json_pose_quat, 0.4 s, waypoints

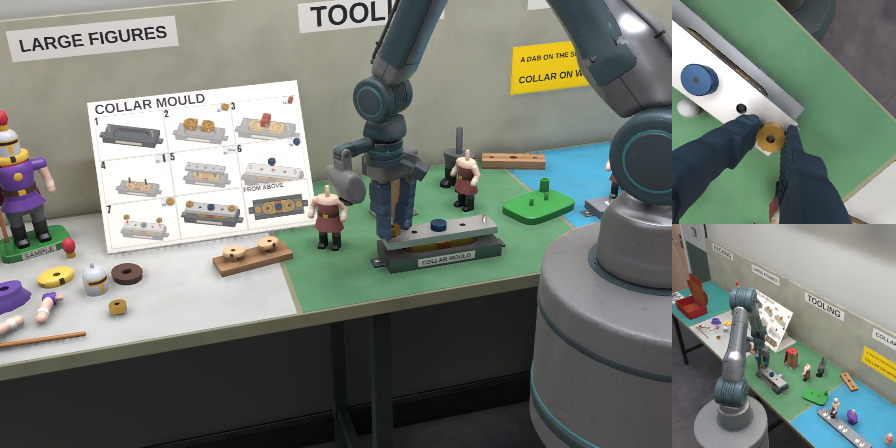R 443 198 69, -1 0 -100, -19 98 0, 27. Base. Camera -608 779 691, 81 -37 -45, -44 -90 -5
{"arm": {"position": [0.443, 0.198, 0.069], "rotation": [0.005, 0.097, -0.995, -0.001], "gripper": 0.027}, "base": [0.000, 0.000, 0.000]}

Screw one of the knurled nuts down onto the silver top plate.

{"arm": {"position": [0.454, 0.194, 0.069], "rotation": [0.001, -0.370, -0.929, 0.003], "gripper": 0.000}}
